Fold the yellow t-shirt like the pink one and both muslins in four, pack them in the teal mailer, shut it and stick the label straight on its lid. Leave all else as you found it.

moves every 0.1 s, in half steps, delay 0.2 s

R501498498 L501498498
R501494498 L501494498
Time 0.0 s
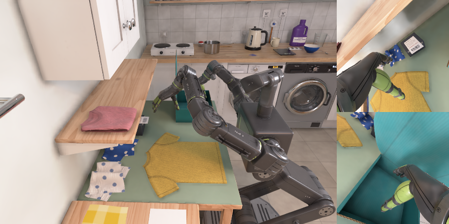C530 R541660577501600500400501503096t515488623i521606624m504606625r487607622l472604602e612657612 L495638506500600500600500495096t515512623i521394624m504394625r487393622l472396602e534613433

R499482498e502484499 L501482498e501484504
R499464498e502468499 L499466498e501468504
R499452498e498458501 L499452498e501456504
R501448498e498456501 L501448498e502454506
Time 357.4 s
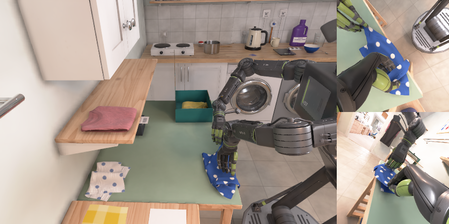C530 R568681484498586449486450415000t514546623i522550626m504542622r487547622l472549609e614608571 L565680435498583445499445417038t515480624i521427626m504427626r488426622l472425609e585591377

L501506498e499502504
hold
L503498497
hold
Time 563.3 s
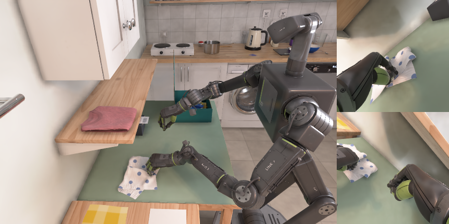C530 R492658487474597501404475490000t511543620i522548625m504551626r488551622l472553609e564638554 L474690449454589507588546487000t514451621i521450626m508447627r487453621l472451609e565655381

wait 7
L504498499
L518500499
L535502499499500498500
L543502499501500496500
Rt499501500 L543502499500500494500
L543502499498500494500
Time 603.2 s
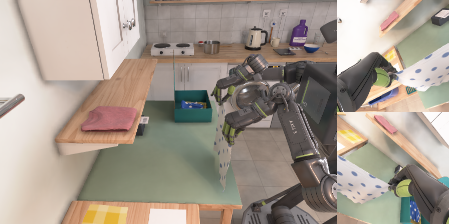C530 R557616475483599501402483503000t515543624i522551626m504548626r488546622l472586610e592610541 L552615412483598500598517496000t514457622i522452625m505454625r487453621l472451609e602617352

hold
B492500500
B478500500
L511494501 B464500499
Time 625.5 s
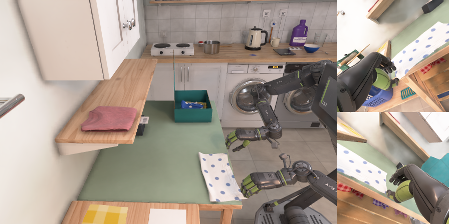C530 R577682473444583502417444504023t515528624i521566625m504566625r487567622l472569610e630639547 L577684411456590502590544496023t515472624i521434625m504434625r488434622l473432610e659645342

R497478503502474483500i500495500m500495500r500494500l500494500 L498472509500492494500i500504500m500505500r500506499l500506500e475500509
R498478501502474483500t500503500i500495500m500495500r500494500l500494500 L498474509498492494500t500496500i500504500m500505500r500506499l500506500
R496478499502472483500t500503500i500495500m500495500r500494500l500494500 L498476507500490494500t500496500i500504500m500505500r500505500l500506500
R494482500502472483500t500503500i500494500m500495500r500494500l501493500e495448528 L496478509502488493500t500496500i500505500m500505500r500504500l500506499
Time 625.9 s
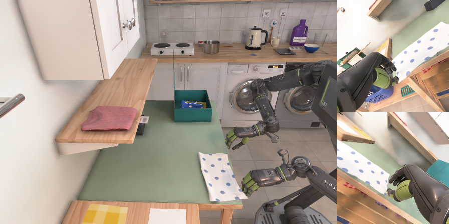C530 R577679473452588497413452492015t515532624i521561625m504562625r487561622l472563610e629633553 L577681411459591500591541500015t515468624i521438625m504438625r488440622l473438610e656645343

R491488498504472484500t500503500i500494500m500495500r500494500l501494499e492448523 L492484510500488492500t500496500i500505500m500505500r500505500l500506499
R491492496507472488500t500503500i500494499m500495500r500495500 L489488513500486492500t500496500i500505500m500505500
R490492494507472488500t500504500m500495500 L487490514502486491500t500496500i500505500m500505500r500503500l500502500
R488490495507470488500t500504500i500498500 L489490513502486491500t500495500i500505500
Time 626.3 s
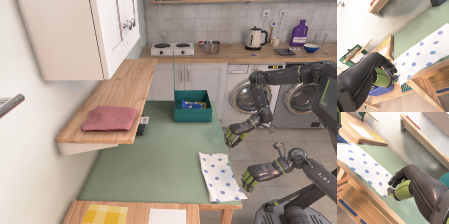C530 R576676472464593490411463472005t515535624i521554626m504555625r487554622l473554609e628622559 L576677413465594497593535508004t515463624i521444625m504445625r488446622l473445609e651647347

R488490495507470488500t500504500 L489490513502486491500t500496499i500502499m500501499
R488492495507472488500t500504500 L490490515502484493500t502484494i499509496m500505498
R490492492507472488500t500501500i500498500e478444489 L489490513502484493500t504471486i498516493m501508496
R490492492507472488500t501510497i499493498m501497499 L489490513500486492500t503479491i499513495m501506498
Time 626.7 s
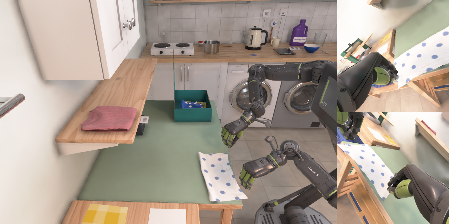C530 R573675471475596489417473451000t515539624i521551626m504550625r487551622l473553609e626613560 L573676416472596495594529518000t515459625i521448626m504449625r488449622l473447609e645651355

R490492492509470487500t502523490i498486494m501494497 L489490513500486492500t502489496i501509497m500502499
R491492490509470487500t503526487i498486493m501494496 L489490513502486491500t501499499i503504499m499500500
R491492490507470488500t502516493i500490496m500497498 L489490511502486491500t500500499i500503499
R492492492505474488500t502507498i502494498m500499500e469410438 L489490511502486493500t500500499
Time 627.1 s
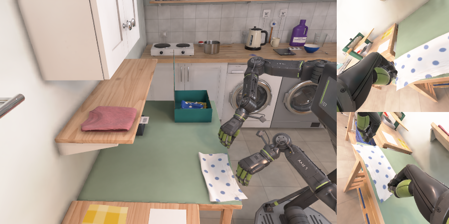C530 R571674470487599491428485433000t515542624i520550626m504548625r487551622l473553609e621601557 L571674419478597493593523529000t515455623i521447626m504451625r488449622l473447609e640653363

R493490496504486493500t501500500i503497499m499501501 L494494508
R498492499501496498500t500500499i500498499 Lm501500500
L504498501500500500500
Rt500501499
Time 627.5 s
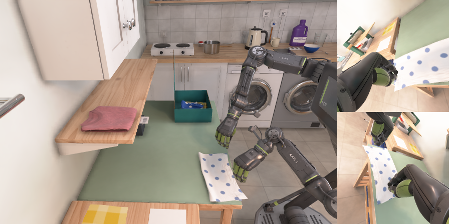C530 R568673469496600494439493421000t515543624i521551626m504549625r487551622l473553609e615584547 L568673421484598493591517538000t515458623i521448626m503451625r488449622l473447609e635653370

hold
Rm501499499 L500498500
R503500497
Rt501502500 Lt500497499
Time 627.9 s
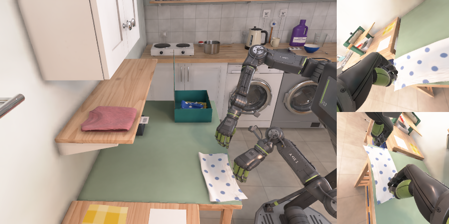C530 R569673469496600494440493421000t514541623i521551626m503550625r487551622l473553609e615583547 L569673421484598493591517538000t515458623i521448626m504450625r488449622l473447609e635654370

hold
R504498499i500498499
hold
hold
Rt500503499i499497499 B503500500
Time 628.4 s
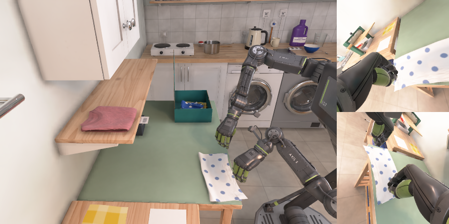C530 R569673469496600494440493421000t515541624i522551625m504549625r487551622l473553609e615584547 L568673421484598493591517538000t515458623i521448626m504450625r488449622l473447609e635653370

B514500500
B526500500
Lt501497500 B533500501
B532500501
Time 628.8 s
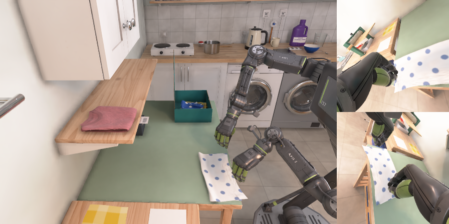C530 R567672469496600494440493421000t515541623i521551625m504550625r487551622l473553609e613584547 L566672421483598493591518538000t515458623i521448626m504450625r488449622l473447609e633654370

B523500500
hold
Lt500497499
hold
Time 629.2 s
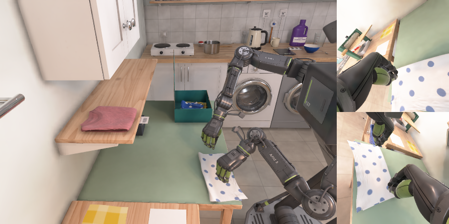C530 R551674469497600494440494421000t514541623i521551625m504550625r487551622l473553609e600584547 L551674422485599493591517538000t515458624i521448626m504450625r488449622l473447609e620653371

hold
hold
hold
hold
